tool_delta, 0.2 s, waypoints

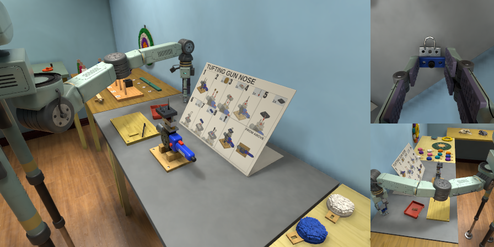R 3 418 1091, 0 100 0, 11 0 99, 37. Base. Camera 476, 0 49 87, 100 0 0

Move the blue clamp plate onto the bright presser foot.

R504497506500501502493 B500500500
